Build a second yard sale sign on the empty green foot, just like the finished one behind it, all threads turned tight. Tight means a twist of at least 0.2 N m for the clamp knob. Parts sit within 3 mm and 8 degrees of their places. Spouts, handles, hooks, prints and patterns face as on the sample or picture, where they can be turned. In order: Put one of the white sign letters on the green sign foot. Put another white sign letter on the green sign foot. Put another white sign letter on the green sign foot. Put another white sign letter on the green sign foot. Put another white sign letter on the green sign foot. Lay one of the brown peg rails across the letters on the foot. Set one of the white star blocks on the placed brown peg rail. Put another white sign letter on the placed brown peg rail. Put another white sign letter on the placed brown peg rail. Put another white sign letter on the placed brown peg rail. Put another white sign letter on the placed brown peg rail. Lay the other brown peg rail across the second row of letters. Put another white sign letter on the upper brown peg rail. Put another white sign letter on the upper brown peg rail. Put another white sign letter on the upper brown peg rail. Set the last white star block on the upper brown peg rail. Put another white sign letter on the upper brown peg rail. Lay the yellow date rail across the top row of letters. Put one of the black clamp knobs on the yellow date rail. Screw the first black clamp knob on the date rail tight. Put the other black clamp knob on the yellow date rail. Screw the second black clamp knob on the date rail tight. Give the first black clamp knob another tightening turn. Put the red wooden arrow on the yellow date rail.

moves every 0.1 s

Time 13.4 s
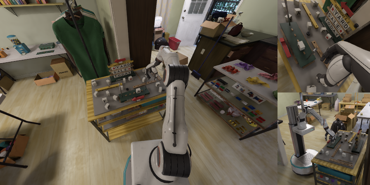C547 R536651442517597480426526562053t521529677i534603678m509604678r486557593l470556584e543563337 E495548

R536502484500518504500
R534502482500517504500
R532502481500517504500
R530502479500518504500
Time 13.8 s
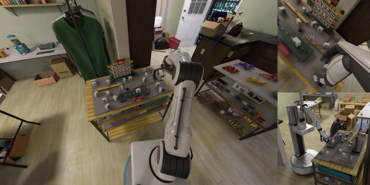C547 R550652435505597477444521580053t521529677i534603678m509604678r486557593l470556584e550555329 E495548

R528503477500518504500
R526503476500517504500
R525503474500517504500
R523503473500517504500
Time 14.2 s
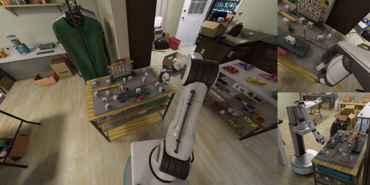C547 R560654426493597478463518591053t521529677i534603678m509604678r486557593l470556584e554547319 E495548

R522503472500517504500
R521503472500517504500
R520503471501517504500
R520504469501517505500
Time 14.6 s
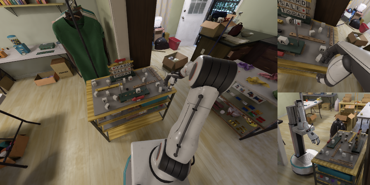C547 R569656415480596482488515598053t521529677i534603678m509604678r486557593l470556584e555541309 E495548

R519504469501517505500
R519505469501517504500
R519504468502517504500
R518504468502517504500
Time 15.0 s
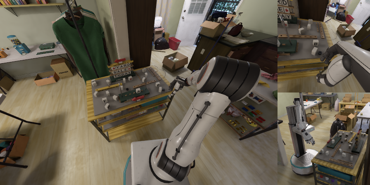C547 R577658402469595492513513598053t521529677i534603678m509604678r486557593l470556584e555536299 E495548

R519505467502517504500
R519506467502517503500
R520506467503517503500
R519506468504516503500
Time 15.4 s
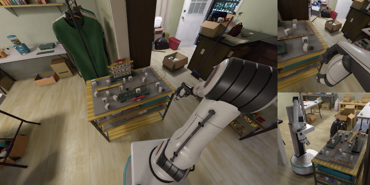C547 R587660387462592508542509590053t521529677i534603678m509604678r486557593l470556584e554533289 E495548

R520506469504516503500
R520506469503517502500
R521507469504517502500
R520507469505517502500
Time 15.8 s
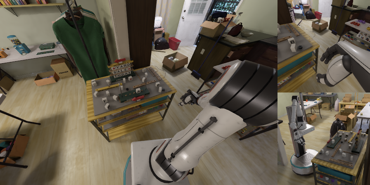C547 R596663375462589525563505577053t521529677i534603678m509604678r486557593l470556584e553531283 E495548

R521508469505517502500
R521507470504516501500
R520507472504516500500
R516506478504513500500
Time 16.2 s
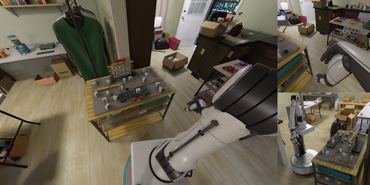C547 R605665364467586539579502561053t521529677i534603678m509604678r486557593l470556584e553530279 E495548

R512504484503509500500
R507502492501505500500
hold
hold
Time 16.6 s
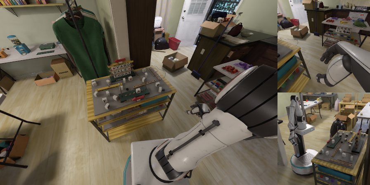C547 R610667358472584547586500551053t521529677i534603678m509604678r486557593l470556584e554530278 E495548

hold
R500499500500500499500
hold
B501501501
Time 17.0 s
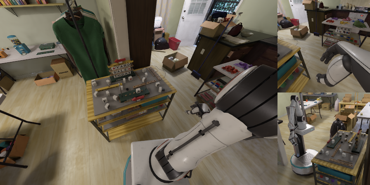C547 R610667358473584547586499551053t521529677i534603678m509604678r486557593l470556584e554530278 E495548

B506505505
B515512512
B524521520
R498500502 B533529528
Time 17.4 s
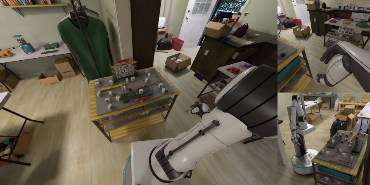C547 R610667358473584547586500551053t521529677i534603678m509604678r486557593l470556584e553530278 E495548

B540535534
B544538538
B546540539
B546541540
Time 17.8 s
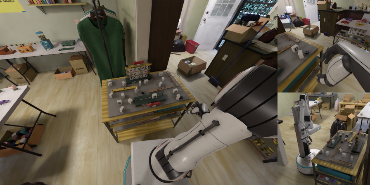C547 R610667358473584547586500551053t521529677i534603678m509604678r486557593l470556584e551530281 E495548

B545540539
B540536535
B535530531
B528524525
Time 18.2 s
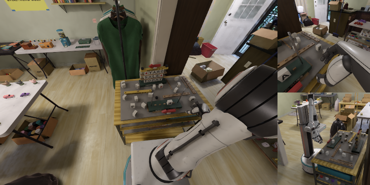C547 R611667358473584546586499551053t521529677i534603678m509604678r486557593l470556584e554530278 E495548

B520517518
B510508508
hold
hold
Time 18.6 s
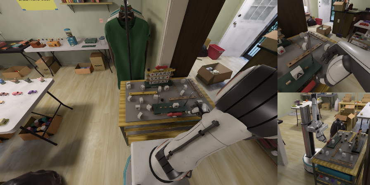C547 R610667358473584546586499551053t521529677i534603678m509604678r486557593l470556584e554530278 E495548

hold
hold
hold
E490500
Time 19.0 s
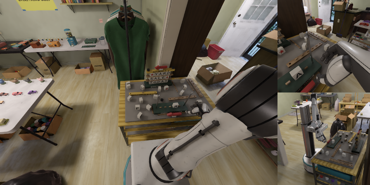C547 R610667358473584547586499551053t521529677i534603678m509604678r486557593l470556584e554530278 E494548

E465501
E434502
E413502
E413502
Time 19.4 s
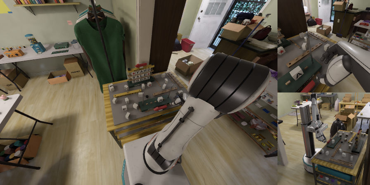C548 R580667380463584539573499569053t521529677i534603678m509604678r486557593l470556584e543530289 E482549

E434501
hold
hold
hold
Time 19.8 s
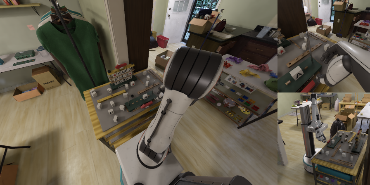C548 R545667394455584530555499583053t521529677i534603678m509604678r486557593l470556584e529530297 E469549

hold
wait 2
R500499500t500501500i500498500m500499500
R501497502499497499500t500503500
R503494504499493499500t501509499i499495499m500496499r500501498l501500498
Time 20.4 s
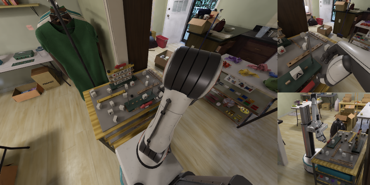C548 R545666394455585529553500585051t521530677i534602678m509603678r486557593l470556584e529530297 E469549

R505493507498489498500t500502500i500498500m500498500r499500500l501500500
R507493509497486497500i500501500m500499500r500500501
R508494510497484497500i500502500l500500501
R508495510497483497500i500501500
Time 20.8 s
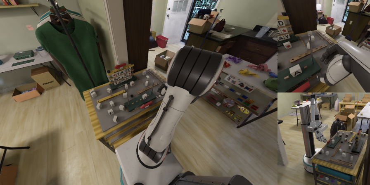C548 R548664398454588514532502595047t521533677i533601678m509601678r486557594l470555584e532531300 E469549

R508496510497483496500t500499500
R507496510498483496500
R506497509498483496500
R506497509498482496500
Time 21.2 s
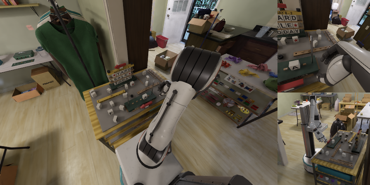C548 R551663401459591498506505600048t521532677i533601678m509601678r486557594l470555584e537534307 E469549

R506497509499483496500
R506498509499483496500
R505498509499483496500
R506498509499483495500
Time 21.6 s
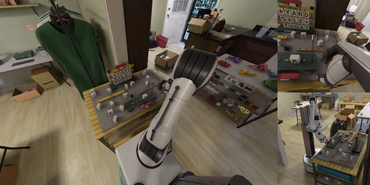C548 R554662404467593486481507598048t521532677i533601678m509601678r486557594l470555584e541538314 E469549

R506498508500483495500
R505499508500483496500
R504499508500483496500
R505499508501483495500
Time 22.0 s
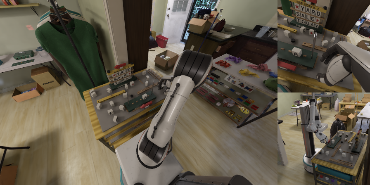C548 R557662408479595479456510589048t521532677i533601678m509601678r486557594l470555584e544543321 E469549

R505499507501483495500
R504499507501483496500
R504500507501483496500
R505500507501483496500
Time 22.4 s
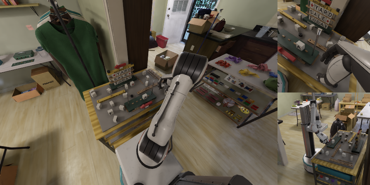C548 R561662411492597476435513575048t521532677i533601678m509601678r486557594l470555584e546547326 E469549

R505500507502483496500
R505500506502483496500
R504500506502483496500
R504500506503483496500
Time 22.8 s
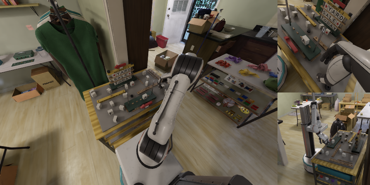C548 R564662414504598479418515556048t521532677i533601678m509601678r486557594l470555584e547551332 E469549

R505500506503483496500
R506501505503483496500
R505501505503483497500
R505502505503483497500
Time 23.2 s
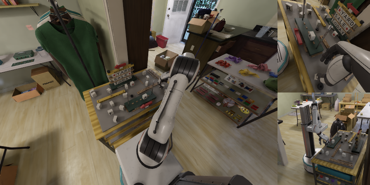C548 R567663417513598485408517536048t521532677i533601678m509601678r486557594l470555584e547555336 E469549

R506502505503483497500
R506503505504483497500
R506504505504483498500
R505505504503485498500
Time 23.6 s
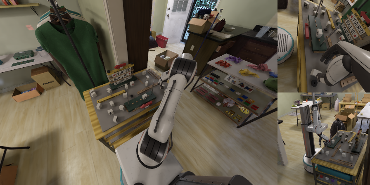C548 R570665421520598496402520509048t521532677i533601678m509601678r486557594l470555584e548558339 E469549

R505508503502489498500
R504508502502493499500
R502505500
R500500499500499500500
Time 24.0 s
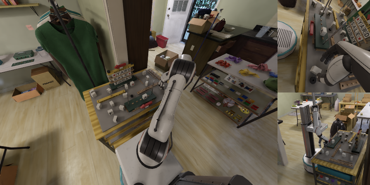C548 R572668422521598500402521500048t521532677i533601678m509601678r486557594l470555584e548561341 E469549

hold
hold
hold
hold
R501507499
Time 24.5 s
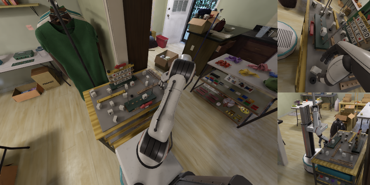C548 R572668422521598500402521500048t521532677i533601678m509601678r486557594l470555584e548561341 E469549

R503515499501500500500
R504524499
R505528499
R505524499
